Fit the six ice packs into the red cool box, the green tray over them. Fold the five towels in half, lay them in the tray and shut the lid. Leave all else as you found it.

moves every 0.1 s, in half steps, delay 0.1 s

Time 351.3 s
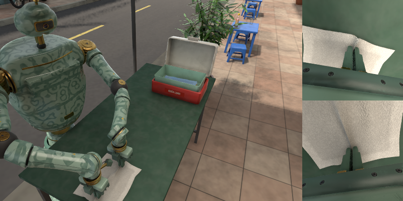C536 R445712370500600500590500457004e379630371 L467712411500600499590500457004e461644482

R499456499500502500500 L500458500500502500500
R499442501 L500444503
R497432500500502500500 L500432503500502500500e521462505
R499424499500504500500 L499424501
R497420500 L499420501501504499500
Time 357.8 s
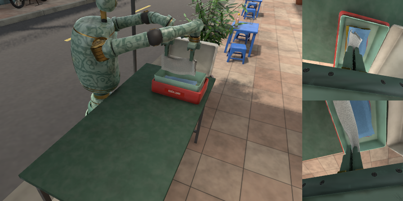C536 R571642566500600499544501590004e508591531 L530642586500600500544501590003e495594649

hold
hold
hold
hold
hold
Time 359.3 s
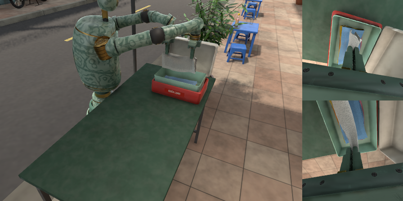C536 R572642573500600500542500591004e510591536 L532642592500600500542500591003e495594654

hold
hold
hold
hold
hold
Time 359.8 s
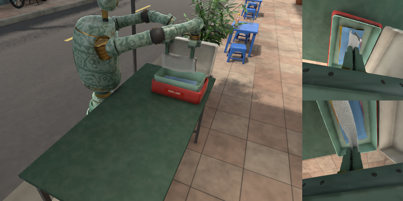C536 R572642573500600500542500591004e510591536 L532642592500600500542500591003e495594654

hold
hold
hold
hold
hold
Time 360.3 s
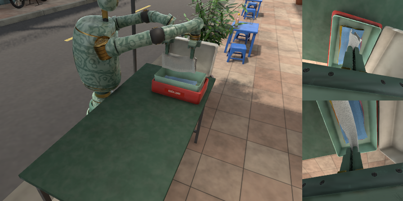C536 R572642573500600500542500591004e510591536 L532642592500600500542500591003e495594654

hold
hold
hold
R511508506511500495500 L511508506511500495500
R522518512523500489500 L524518513523500489500
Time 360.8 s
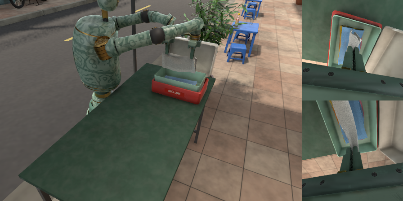C536 R572642573500600500542500591004e510591536 L532642592500600500542500591003e495594654

R528528515527500488500 L528528515527500488500
R528530521527502488500 L528532521526500487500
R525534526523502489500 L523536528522500488500
R519536529517500492500 L519538529517500492500
R515538527513500493500 L515540527513500493500
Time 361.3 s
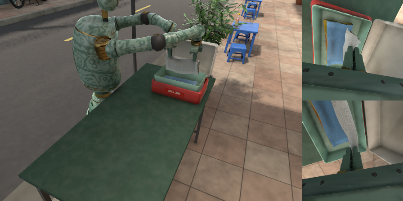C536 R579649577509597520542477588004e512599530 L538649597510597521541477588003e495596647

R513540526510500493500 L512540524510500496500
R511542523509500495500 L508542523507500496500
R507542516507500496500 L507542519506500497500
R499542501501500499500 L499542501500500500500
R491542481494500503500 L491540481494500503500
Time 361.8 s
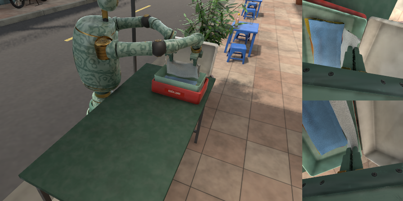C536 R583661584514595529541468586004e513608531 L542661603513595529540468586003e496602649

R487540471490500504500 L485540470491502503500
R485538467489500505500 L484538468490500504500
R484538468489500505500 L484538468489500505500
R484536468489500505500 L483538467489500505500
R483538467489500505500 L483538467489500505500
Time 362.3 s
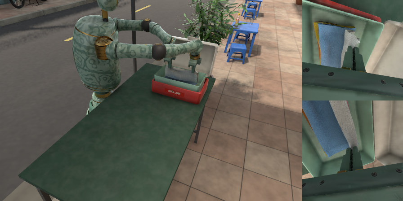C536 R579672577510597521542476588004e513612527 L539672596510597522541476588003e497610647

R483538467489500505500 L484536468489500505500
R485538467489500505500 L484538468489500505500
R485536470489500505500 L484538468489500505500
R485534470489500505500 L484534471489500505500
R485532473489500505500 L485530473489500505500
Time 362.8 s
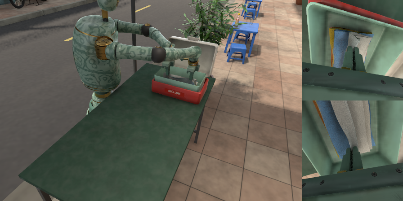C536 R575682568505599511542487590004e512615524 L535682588505599512542487590003e496618644

R488528476490500504500 L486528477489500505500
R491524481490500504500 L491526481490500504500
R492520486490500504500 L492520486490500504500
R495514489491500503500 L492516488491500503500
R496508493 L494510494
